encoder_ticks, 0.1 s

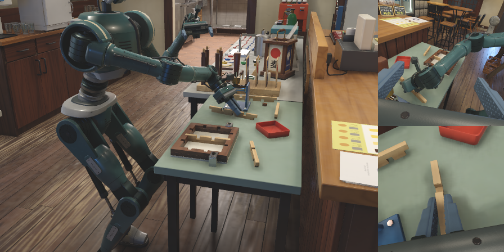R joints 73 -14 -99 61 -149 84 101, 560 104 24, 69 -21 -69, -28 -96 1, 11. L joints 4 43 42 127 -60 87 -34, 334 275 309, 39 -90 -21, -92 -38 -8, 110. Torso joints 349. Base. Camera 766 -1381 552, -26 89 -37, 96 28 0
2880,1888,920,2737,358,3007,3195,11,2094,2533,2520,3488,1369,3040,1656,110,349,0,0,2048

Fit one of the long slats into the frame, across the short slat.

2886,1890,923,2744,362,3012,3193,0,2094,2533,2520,3488,1369,3040,1656,110,349,0,0,2048
